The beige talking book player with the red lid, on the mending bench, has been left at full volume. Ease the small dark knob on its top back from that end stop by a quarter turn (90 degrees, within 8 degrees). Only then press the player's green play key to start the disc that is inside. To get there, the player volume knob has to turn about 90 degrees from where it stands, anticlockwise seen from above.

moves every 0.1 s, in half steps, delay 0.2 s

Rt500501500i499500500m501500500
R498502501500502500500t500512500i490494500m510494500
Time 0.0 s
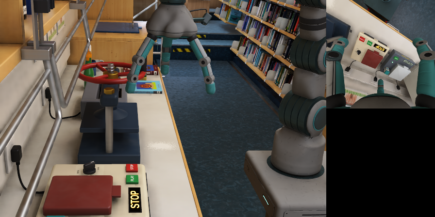C520 R505572492500600500508500400185t500394679i591553679m409553679e601517538

R497504502499504503500
R493510504500510504500t500511499i491495499m509495499
R488518507499516506500t500507499i491495499m509495499
R483528511500522507500t500506500i490495500m510494500
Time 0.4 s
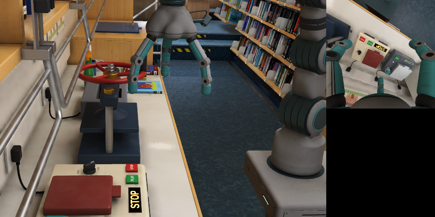C520 R504572493499600500505500400169t500406679i582547679m418547679e601517538

R480532513499526510500t500506500i490494500m510494500
R476536515499528510500t500506500i489494500m511494500
R475538516498528511500t500507500i490494500m510494500
R475540516500528512500t500507500i490494500m510494500
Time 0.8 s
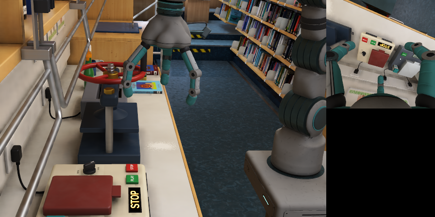C520 R500579495493600500487499401147t500414679i571541679m429541679e602517539

R475540516500528512500t500508500i490494500m511494500
R472542515498526511500t500509500i490494500m510494500
R470542517498526511500t500509500i490494500m510494500
R470544517500528512500t500509500i490494500m510494500
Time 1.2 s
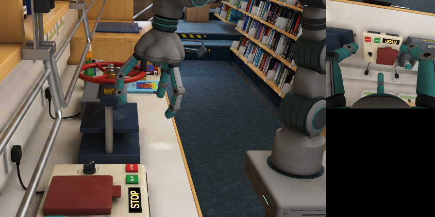C520 R494588499485599502466497406122t500423679i559534679m442534679e603517540

R469544515500528512500t500509500i490494500m510494500
R469546515499528510500t500511500i490494500m510494500
R467546516499528510500t500512500i490494500m510494500
R466546514500526512500t500512500i490494500m511494500
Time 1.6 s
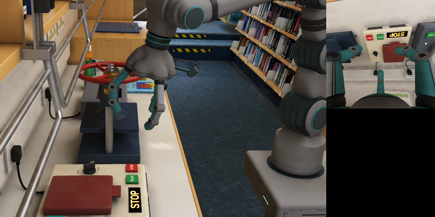C520 R487598502478598505447493415097t500434679i547527679m453527679e601517539

R466544514499526513500t500512500i490494500m511494500
R466544514499528513500t500512500i489494500m511494500
R464544514500528512500t500512500i489494500m511494500
R463544512500528512500t500512500i489494500m510494500
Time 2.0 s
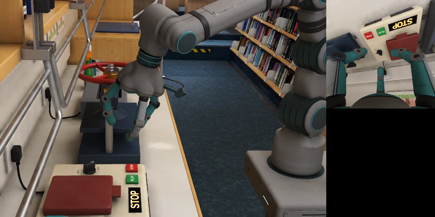C520 R479608506472596510431487429068t500449679i535520679m466520679e597518537

R464544511499526510500t500512500i495497500m505497500
R464542511499526510500t500512500i496497500m504498500
R464540511499528513500t500506500i498499499m502499499
R465540508499526513500t500505497i489494495m510494495
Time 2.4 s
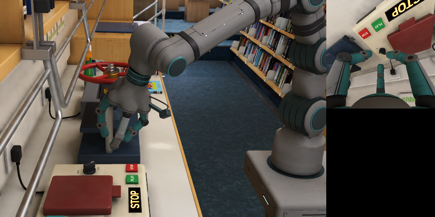C520 R470618509468594516419482445043t500464679i525515679m475514679e590520533

R465536508499524510500t500505500i499500500m501500500
R468532506499522510500t500507498i493496497m507496497
R474526504501520509500t500512496i488493493m513493493
R481520503500516507500t500498501i502501501m497501501
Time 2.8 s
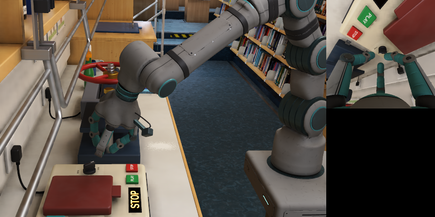C520 R461628511465591523410474465029t500473678i520512677m480512677e581524529

R484516501499512506500t500497503i507504504m493504504
R487510501500508504500
R493506500499504503500t500499501
R497500499
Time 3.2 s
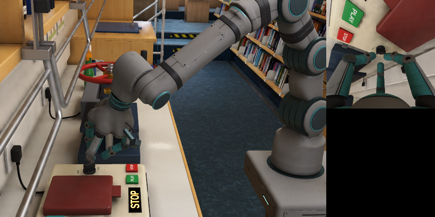C520 R458631511464589526408470473029t500473679i520512678m480512678e578526527

hold
hold
R498502501
R493508504501502497500
R489514505500502493500
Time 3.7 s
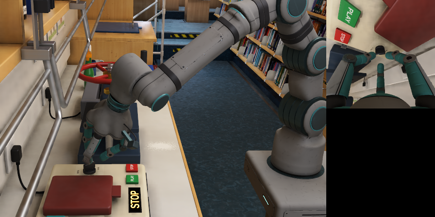C520 R457632511463589526408469475033t500473679i523513679m478513679e577526527

R486520504498502489500m499500500
R487524506497502488500
R492524505495500489500
R494520502496500490500t500505500i495497500m505497500
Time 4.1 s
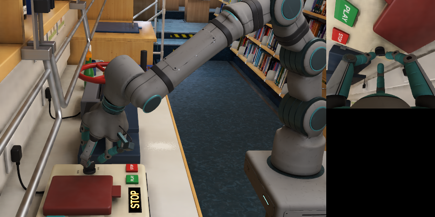C520 R455636512469592526406475476033t500473679i523513679m477513679e570529524

R497514502497500492500
R499512503497500495500t500505500m505497500
Rt500505500i495497499m506497499
Rt500505500i495497500m505497500
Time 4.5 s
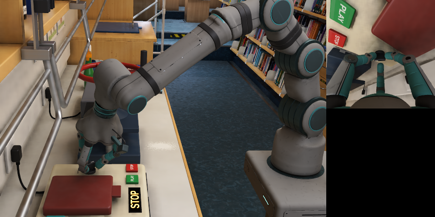C520 R454640513475594524405481477027t500477679i520512679m480511679e567531524

Rt500505500i495497500m505497500
Rt500505500i500500499m500500499
Rt500501499i496499498m504498498
Rt500504497i492497496m508496495
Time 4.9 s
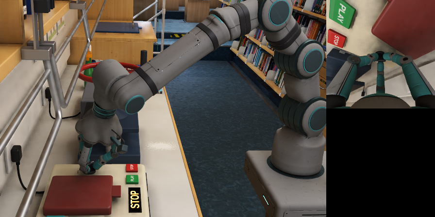C520 R454640513476594523405481477017t500482679i516509680m483509680e566531524

Rt500506496i489495495m513493493
R500500500i488495494m514492493
R501500502502496499500
R501500502502488499500m513494493
R502500503500478500500t500505498i489494494
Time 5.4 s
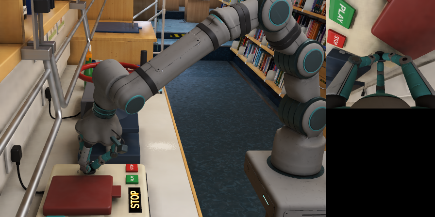C520 R454640513476594523405481477013t500486677i515508679m484509679e566531524

R503500505500470500500m513494493
R503500505500466500500
R502500503500464500500
R503500505502464499500
